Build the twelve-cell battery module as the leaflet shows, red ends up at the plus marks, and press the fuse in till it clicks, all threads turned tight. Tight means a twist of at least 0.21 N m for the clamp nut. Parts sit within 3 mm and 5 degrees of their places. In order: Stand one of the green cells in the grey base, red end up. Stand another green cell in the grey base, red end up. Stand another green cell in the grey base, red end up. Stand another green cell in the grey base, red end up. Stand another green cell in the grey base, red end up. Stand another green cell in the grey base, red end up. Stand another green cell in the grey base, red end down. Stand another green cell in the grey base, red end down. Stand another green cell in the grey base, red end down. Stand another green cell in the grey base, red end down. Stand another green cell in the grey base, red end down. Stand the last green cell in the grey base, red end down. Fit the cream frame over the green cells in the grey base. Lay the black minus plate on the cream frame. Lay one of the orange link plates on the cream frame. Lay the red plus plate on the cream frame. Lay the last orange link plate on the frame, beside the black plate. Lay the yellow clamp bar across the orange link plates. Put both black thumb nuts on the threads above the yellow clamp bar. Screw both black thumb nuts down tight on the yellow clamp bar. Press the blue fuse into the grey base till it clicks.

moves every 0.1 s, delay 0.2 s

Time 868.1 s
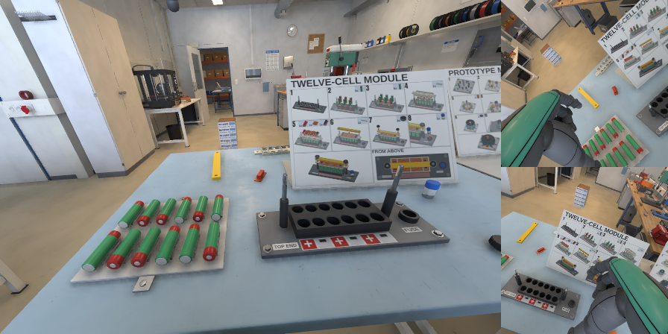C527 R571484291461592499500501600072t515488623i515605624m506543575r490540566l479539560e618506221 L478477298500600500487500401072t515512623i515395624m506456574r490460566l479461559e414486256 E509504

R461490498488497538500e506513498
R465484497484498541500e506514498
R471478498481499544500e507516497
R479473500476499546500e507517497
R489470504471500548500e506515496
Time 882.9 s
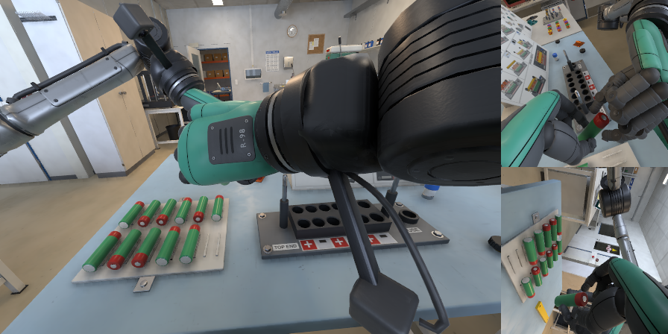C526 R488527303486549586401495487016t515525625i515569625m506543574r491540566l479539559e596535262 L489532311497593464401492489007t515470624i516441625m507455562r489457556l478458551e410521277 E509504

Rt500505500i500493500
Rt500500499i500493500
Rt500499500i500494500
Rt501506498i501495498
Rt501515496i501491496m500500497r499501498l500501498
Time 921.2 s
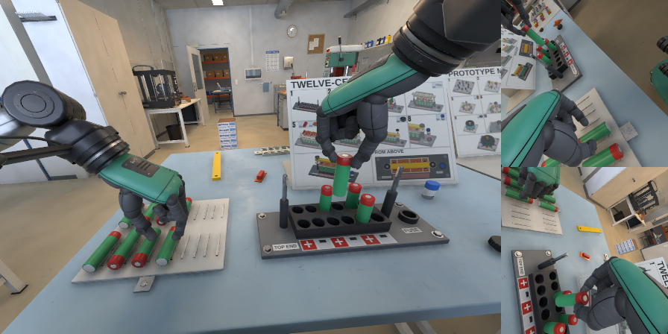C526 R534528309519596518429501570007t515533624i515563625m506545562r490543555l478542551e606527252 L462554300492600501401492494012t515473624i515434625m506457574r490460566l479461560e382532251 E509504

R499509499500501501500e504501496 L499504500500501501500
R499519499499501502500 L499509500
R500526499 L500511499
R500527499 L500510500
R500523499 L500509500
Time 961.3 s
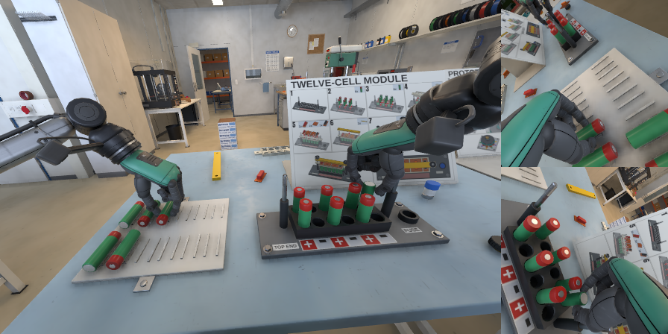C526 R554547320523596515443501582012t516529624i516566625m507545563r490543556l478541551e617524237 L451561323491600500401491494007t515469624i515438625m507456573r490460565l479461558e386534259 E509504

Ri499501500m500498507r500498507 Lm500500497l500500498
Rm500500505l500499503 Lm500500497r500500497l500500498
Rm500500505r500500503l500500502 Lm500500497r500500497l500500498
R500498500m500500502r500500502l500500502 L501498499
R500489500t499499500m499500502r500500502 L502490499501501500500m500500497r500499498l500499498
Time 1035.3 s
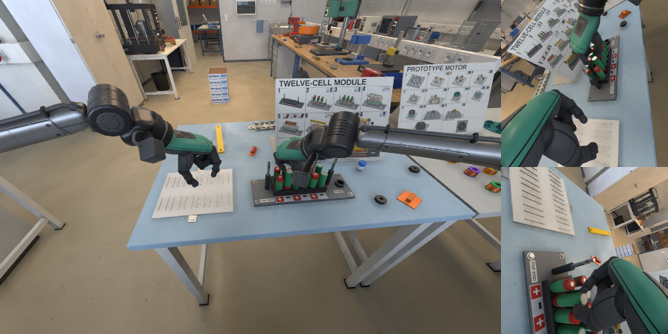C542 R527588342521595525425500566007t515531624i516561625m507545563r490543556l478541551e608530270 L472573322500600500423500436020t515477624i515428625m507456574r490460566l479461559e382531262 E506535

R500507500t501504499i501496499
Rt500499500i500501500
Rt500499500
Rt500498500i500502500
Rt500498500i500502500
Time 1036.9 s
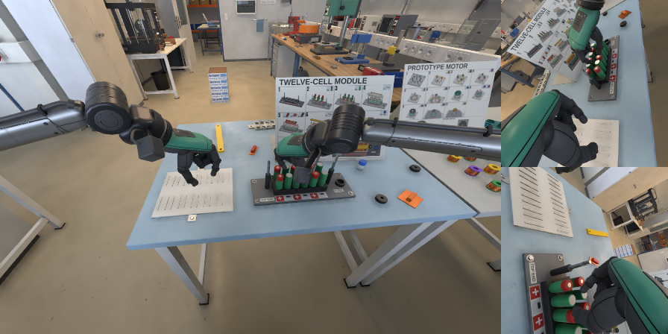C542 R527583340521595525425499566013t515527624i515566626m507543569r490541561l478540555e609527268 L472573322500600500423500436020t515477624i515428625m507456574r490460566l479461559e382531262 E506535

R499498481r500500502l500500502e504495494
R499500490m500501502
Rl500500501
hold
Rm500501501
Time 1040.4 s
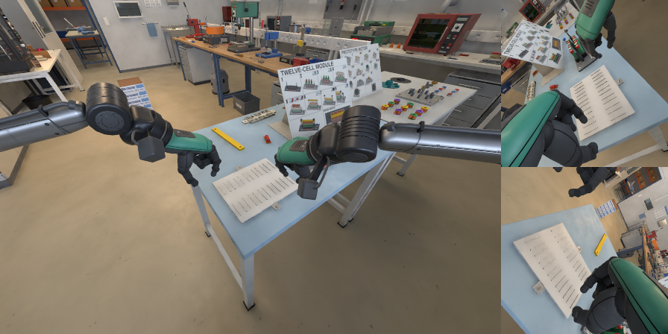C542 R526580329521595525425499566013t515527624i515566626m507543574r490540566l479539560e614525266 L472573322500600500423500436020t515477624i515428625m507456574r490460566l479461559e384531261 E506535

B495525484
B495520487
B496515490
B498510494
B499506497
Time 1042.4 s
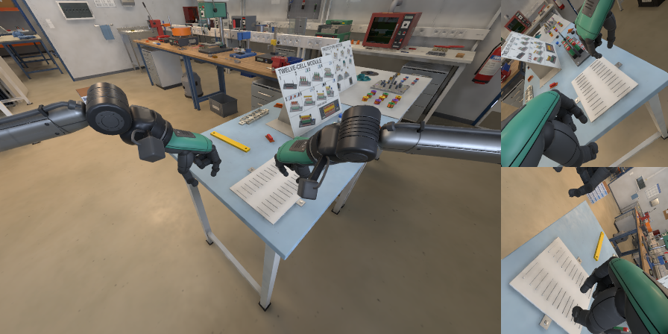C542 R526580329521595525425499566013t515527624i515566626m507543574r490540566l479539560e613525265 L472573322500600500423500436020t515477624i515428625m507456574r490460566l479461559e383531261 E506535

B505542474
B505544472
B505547471
B505549470
B506551468
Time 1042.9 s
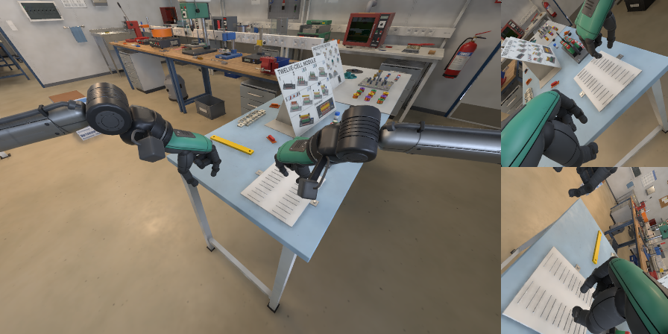C542 R526580329521595525425499566013t515527624i515566626m507543574r490540566l479539560e613525266 L472573322500600500423500436020t515477624i515428625m507456574r490460566l479461559e383531260 E506535

B506553467
B506555466
B507557465
B507559464
B507560463
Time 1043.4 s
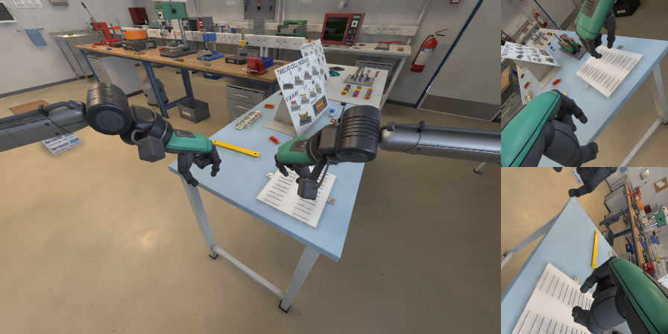C542 R526580329521595525425499566013t515527624i515566626m507543574r490540566l479539560e614525266 L472573322500600500423500436020t515477624i515428625m507456574r490460566l479461559e384531260 E506535

B507561461
B508563461
B508564460
B508565459
B508566459
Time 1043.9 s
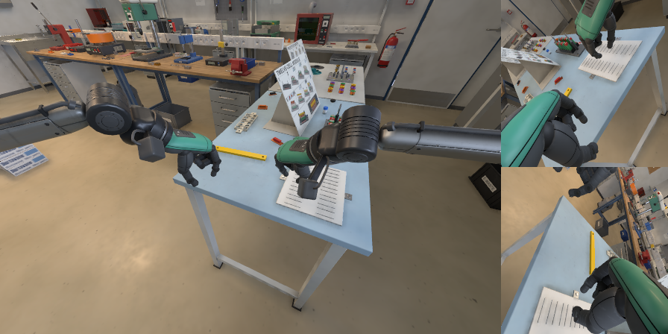C542 R526580329521595525425499566013t515527624i515566626m507543574r490540566l479539560e614525266 L472573322500600500423500436020t515477624i515428625m507456574r490460566l479461559e384531260 E506535

B508567459
B508568458
B509568457
B509569457
B508569457
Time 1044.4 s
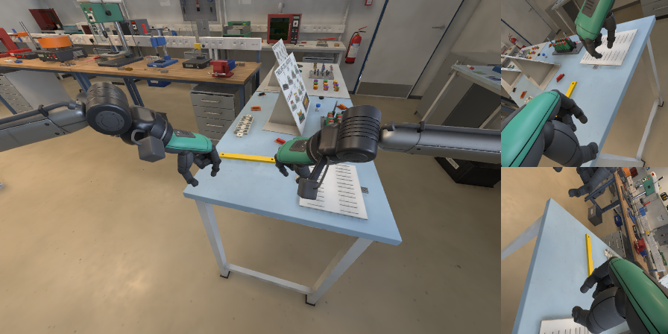C542 R526580329521595525425499566013t515527624i515566626m507543574r490540566l479539560e614525266 L472573322500600500423500436020t515477624i515428625m507456574r490460566l479461559e384531259 E506535

B508569457
B509569457
B509570457
B508569457
B508569457
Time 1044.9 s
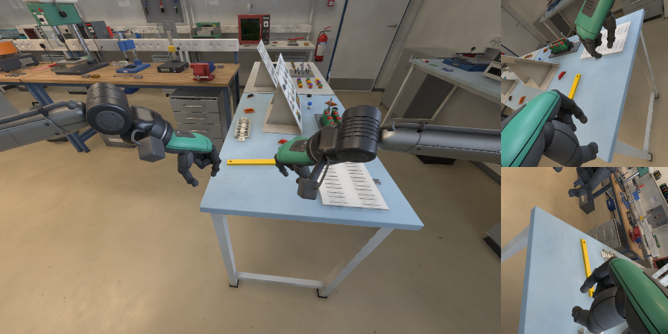C542 R526580329521595525425499566013t515527624i515566626m507543574r490540566l479539560e615525266 L472573322500600501423500436020t515477624i515428625m507456574r490460566l479461559e385531260 E506535

B509568458
B509568458
B508567458
B508566459
B508565460
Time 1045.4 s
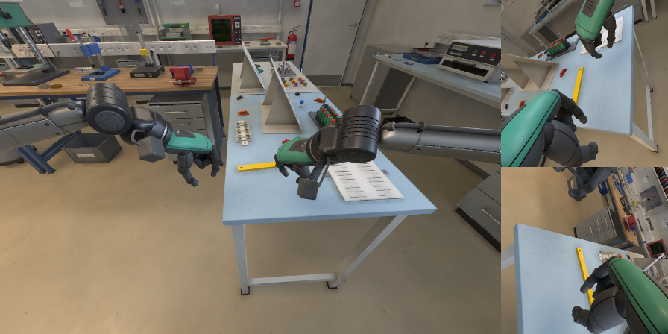C542 R526580329521595525425499566013t515527624i515566626m507543574r490540566l479539560e614525266 L472573322500600500423500436020t515477624i515428625m507456574r490460566l479461559e384531259 E506535

B508565460
B507563461
B507561462
B507560462
B507559463
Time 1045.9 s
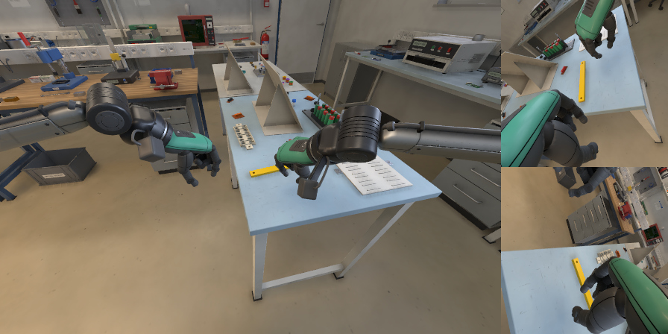C542 R526580329521595525425499566013t515527624i515566626m507543574r490540566l479539560e615525266 L472573322500600500423500436020t515477624i515428625m507456574r490460566l479461559e385531260 E506535

B507557465
B507556466
B506554467
B506551468
B506549469
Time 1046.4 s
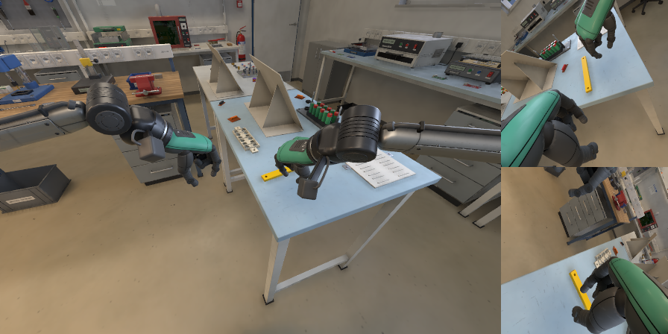C542 R526580329521595525425499566013t515527624i515566626m507543574r490540566l479539560e614525266 L472573322500600500423500436020t515477624i515428625m507456574r490460566l479461559e384531260 E506535

B505548470
B504545472
B505542474
B505540475
B504538476
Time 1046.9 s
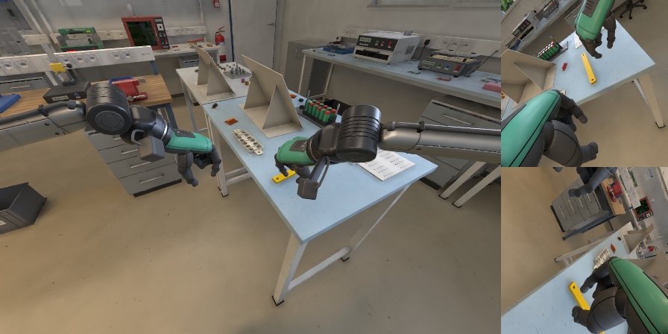C542 R526580329521595525425500566013t515527624i515566626m507543574r490540566l479539560e614525266 L472573322500600500423500436020t515477624i515428625m507456574r490460566l479461559e384531260 E506535

B503536478
B503533480
B503530482
B503527483
B503524485
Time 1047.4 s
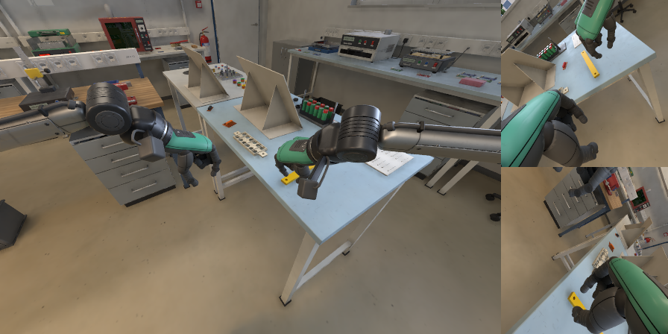C542 R526580329521595525425500566013t515527624i515566626m507543574r490540566l479539560e613525265 L472573322500600500423500436020t515477624i515428625m507456574r490460566l479461559e383531261 E506535

B502521487
B501519488
B501516490
B501513492
B501509494
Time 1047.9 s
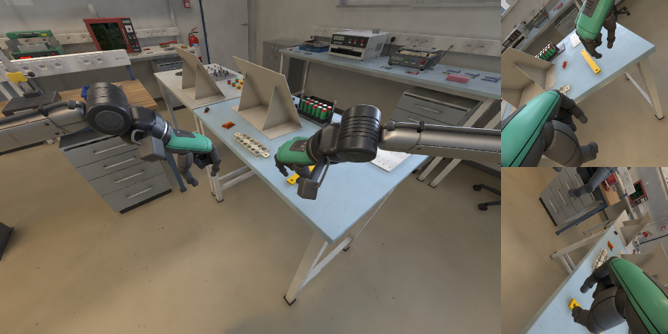C542 R526580329521595525425499566013t515527624i515566626m507543574r490540566l479539560e612525265 L472573322500600500423500436020t515477624i515428625m507456574r490460566l479461559e382531261 E506535

B501506496
B501504498
B501503498
B504506496
B509513491
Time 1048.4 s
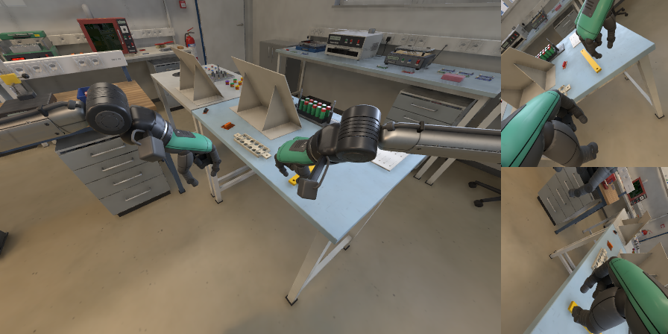C542 R526580329521595525425499566013t515527624i515566626m507543574r490540566l479539560e612525265 L472573322500600500423500436020t515477624i515428625m507456574r490460566l479461559e382531262 E506535

B515520484
B520527479
B525534475
B529539470
B533544466
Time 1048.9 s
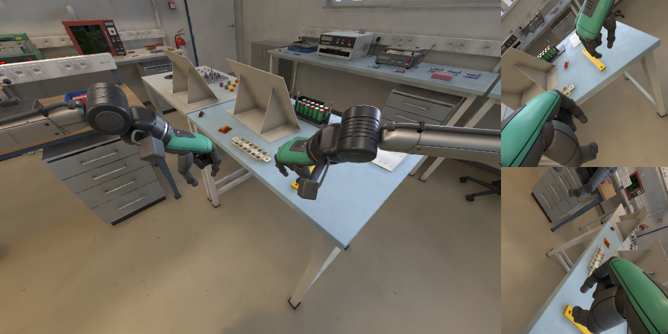C542 R526580329521595525425499566013t515527624i515566626m507543574r490540566l479539560e613525265 L472573322500600501423500436020t515477624i515428625m507456574r490460566l479461559e383531259 E506535

B536548463
B539551460
B541553458
B542555457
B543556457
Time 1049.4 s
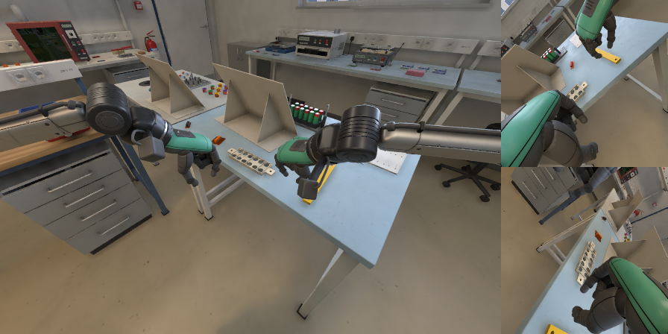C542 R526580329521595525425499566013t515527624i515566626m507543574r490540566l479539560e614525265 L472573322500600501423500436020t515477624i515428625m507456574r490460566l479461559e384531258 E506535

B542555458
B540553459
B538551461
B536547463
B533543467
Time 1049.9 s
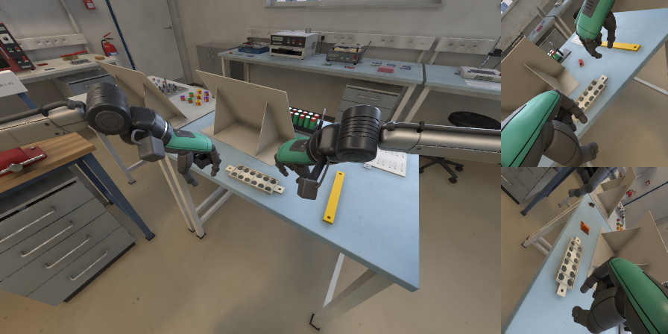C542 R526580329521595525425500566013t515527624i515566626m507543574r490540566l479539560e614525264 L472573322500600500423500436020t515477624i515428625m507456574r490460566l479461559e384531258 E506535

B528538471
B524532475
B519525480
B514519486
B508512492
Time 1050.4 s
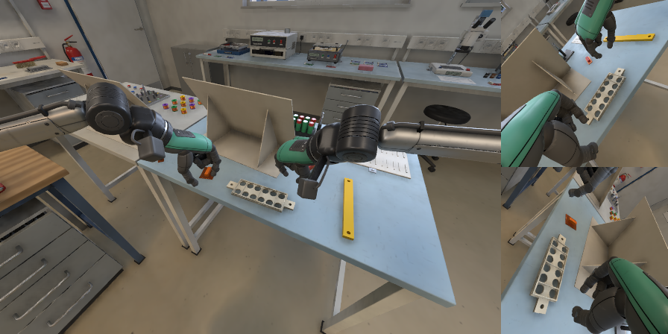C543 R526580329521595524425500566013t515527624i515566626m507543574r490540566l479539560e613525264 L472573322500600500423500436020t515477624i515428625m507456574r490460566l479461559e383531259 E506535

hold
hold
hold
hold
hold
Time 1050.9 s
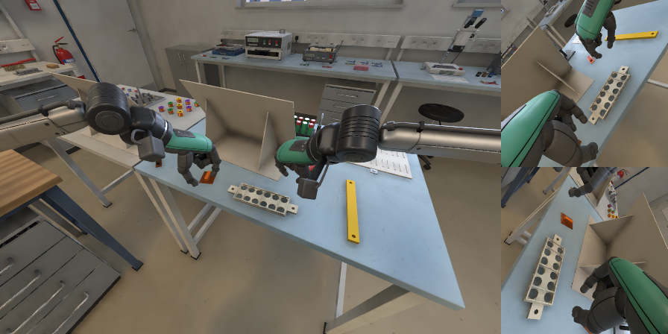C542 R526580329521595525425499566013t515527624i515566626m507543574r490540566l479539560e612525265 L472573322500600500423500436020t515477624i515428625m507456574r490460566l479461559e382531262 E506535

hold
hold
hold
R499501500500504501500t500497500i500503499 L494502505500496499500t500499500i500501500
R496503502500508502500t500491500i500509499 L485505513500492498500t500497500i500503500r500500499
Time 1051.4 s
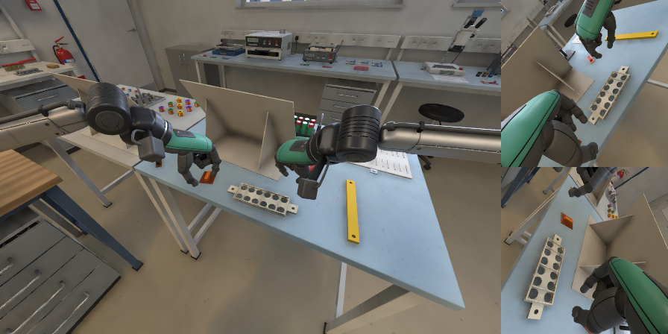C542 R526580329521595525425499566013t515527624i515566626m507543574r490540566l479539560e612525265 L472573322500600500423500436020t515477624i515428625m507456574r490460566l479461559e382531262 E506535

R493505503499512503500t500486500i500514500 L477507519499488497500t500498500i500502500
R492507503499514504500t500483500i500517500 L472509523499484497500t500501500i500499500r499500500
R492507503499516505500t500482500i500517500 L470510526499483497500t500504500i500497500r500500501
R492507503499517505500t500486500i500514500 L470510527499483497500t500504500i500497500
R491507504499517505500t500491500 L469510526500482496500t500504500i500497500
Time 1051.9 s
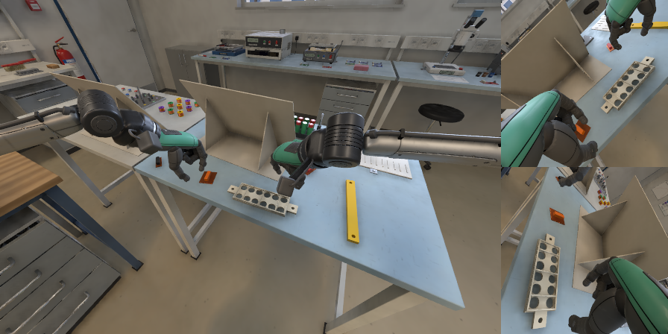C542 R524582330520596519439497579037t515511624i515583625m507543574r490540566l479539560e609527268 L462576331505600500438502422018t515476624i515429625m507456574r490460566l479461559e380532258 E506535

R491507504499517504500e484502514 L469509526500482496500i500497500
R492507504499517504500e485502513 L468510526499482497500
R492507504499516505500e486504511 L469510526499482497500t500502500i500498500
R492507504499516505500 L470510526500483497500
R492506503499517505500 L470509526500483497500t500502500i500498500
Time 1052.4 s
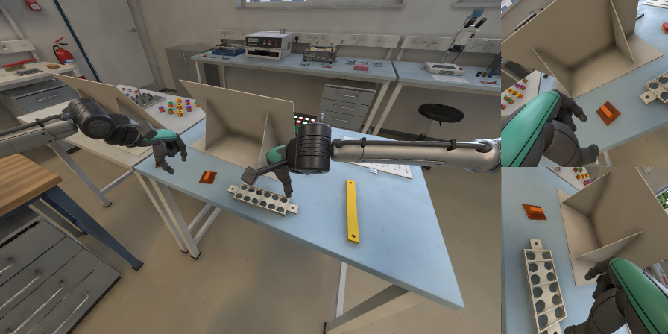C542 R519586332516598511468494594054t515499624i515594625m507543574r490540566l479539560e601529275 L445582345512599500467504406025t515481624i515425625m507456574r490460566l479461559e379534255 E506535

R492508503498517504500 L469511526499482496500i500499500
R492507503499516504500 L469510526500482496500t500502500i500498500
R492508503499516504500 L470510526500483497500
R493507503499517505500 L470509526500483497500t500502500i500498500
R493507503499517505500e483505509 L470510526499482497500
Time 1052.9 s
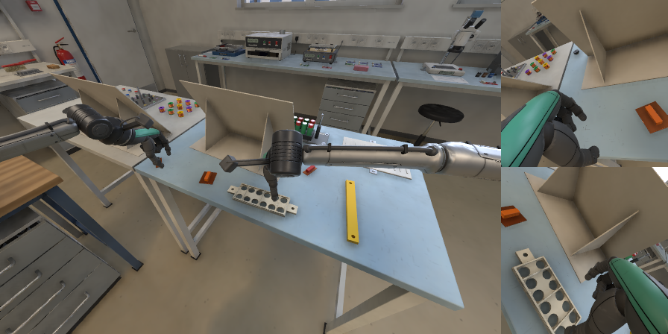C542 R514591333510599505499495600054t515499624i515594625m507543574r490540566l479539560e593533281 L429588360519598504500504400029t515483624i515423625m507456574r490460566l479461559e380536257 E506535

R492507504499517504500 L470510526499482497500t500502500e507500513
R492508504498516504500 L471510525500483497500i500499500
R493508503499515504500 L473508523500484497500
R496512501499510503500 L481513516500489498500
R497514500500506502500 L490515509500494499500
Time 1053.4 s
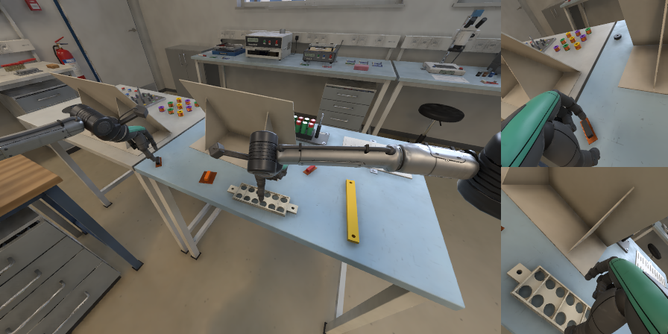C542 R509595335502600500530499595054t515499624i515594625m507543574r490540566l479539560e584536285 L412593374523597509532501405032t515485624i515421625m507456574r490460566l479461559e383536264 E506535

R499510500 L496511503500497500500
hold
R500500499
R500500499
R500502500 L500501500
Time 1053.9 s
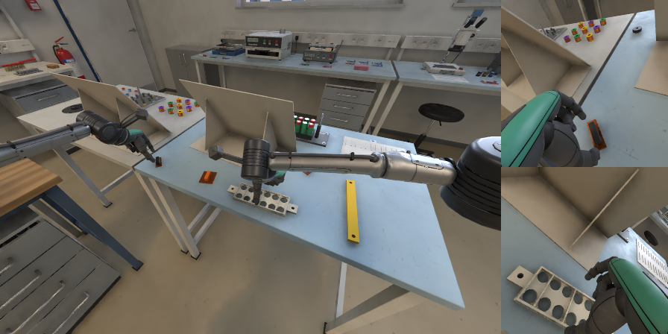C542 R508599335500600500538500592054t515499624i515594625m507543574r490540566l479539560e581540286 L408598377524597510540500408032t515485624i515421625m507456574r490460566l479461559e385538268 E506535

R499509499500499500500 L501508505500502501500
R498517497500498500500 L501516508500504501500
R498519498 L501518506
R499516499500499500500 L500515503501501500500
R499509499e498501500 L500509501
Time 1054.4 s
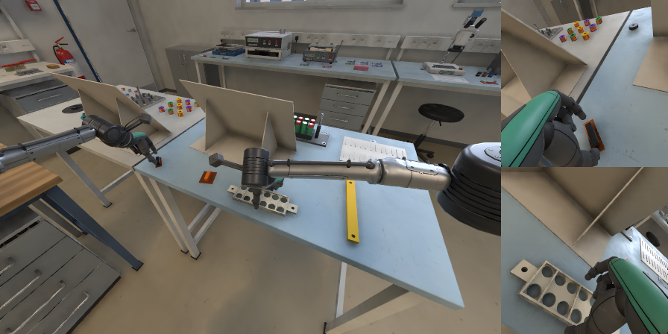C542 R508605335500600500537500593054t515499624i515594625m507543574r490540566l479539560e580542286 L408603380524597509537500407032t515485624i515421625m507456574r490460566l479461559e387540270 E506535

hold
hold
Rt500504500i500497500 L500500499t501497500i500502500
Rt500506500i500495500 Lt501495500i500505500
Ri500495500
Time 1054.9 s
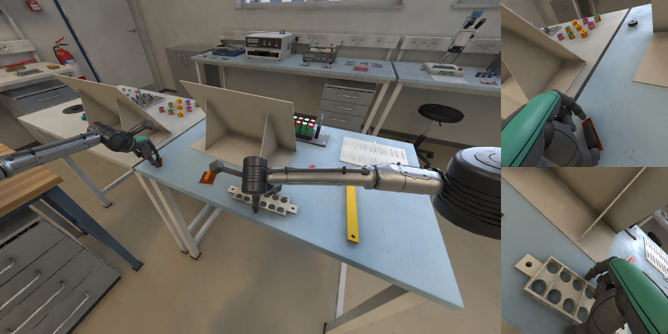C542 R507608335500600500536500593054t515500624i515594625m507543574r490540566l479539560e580544286 L409607380524597510537501407032t515485624i515421625m507456574r490460566l479461559e388541271 E506535

Rt500506500i500495500 Lt500496500i500504500
Rt500505500i500495500 Lt500497500i500504500
Rt500505500i500495500 Lt500497500i500504500
Rt500503500 Lt500497500i500501500
Rt500511500i500489500m500500498r500500498l500500498 Li500504500r500500499
Rt501519499i501481499m500500497r500500497 Lt500489498i501511498m500500498r500500497l500499498
Rt501522498i501479498m500500497l501500497 Lt501482496i502519495m500500497l501500497
Rt502522498i502479498m500500497r500500497l501501497 Lt501481496m500500497r500500497l501499497
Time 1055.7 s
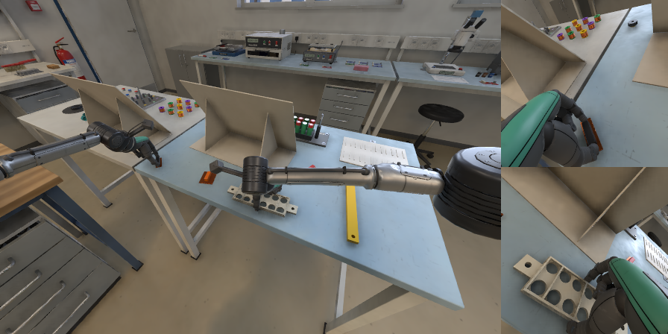C542 R507608335500600500536500593043t515507624i515586625m507543574r490540566l479539559e580544286 L409606380524597510537501407023t515479624i515427625m507456574r490460566l479461559e388541271 E506535

Rm500500497r500500497 Lt502479495i503520495m500500497r500500497l501499497
Rm500500497l500500498 Li503519495m500500497r500500497
Rt501522498m500500497r500500497l500500498 Lm500500497r500500497l500500498
Lm500500497r500500497l500500498
Rm500500497r500501497l500501498
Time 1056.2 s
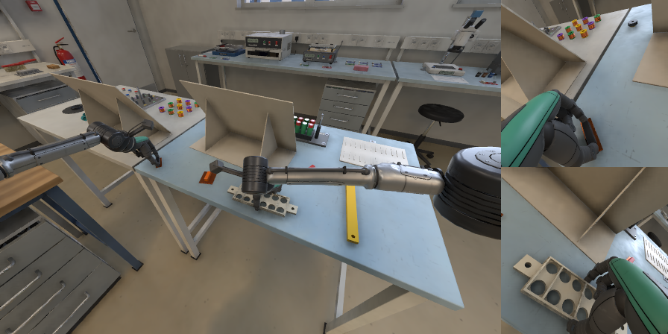C542 R507608335500600500536500593041t515509624i515585625m507544569r490540561l479540555e580544286 L408606380524597510537501407021t515478624i515429625m507456569r490460561l479460555e388541271 E506535

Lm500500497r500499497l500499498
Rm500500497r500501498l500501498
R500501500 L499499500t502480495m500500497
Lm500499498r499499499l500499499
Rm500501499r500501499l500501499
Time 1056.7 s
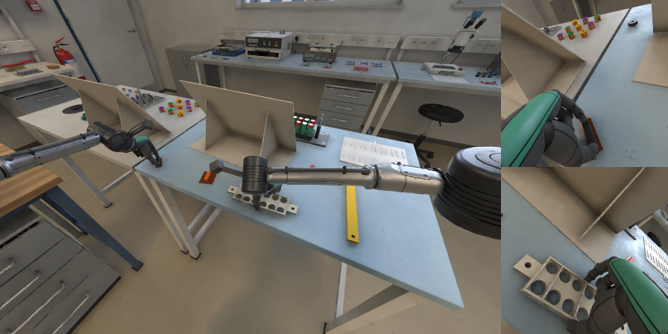C542 R507608335500600500536500593041t515509625i515585625m507544565r490541558l478541552e580544286 L409606380524597510537501407021t515478624i515429625m507456565r490459557l479459552e388541271 E506535

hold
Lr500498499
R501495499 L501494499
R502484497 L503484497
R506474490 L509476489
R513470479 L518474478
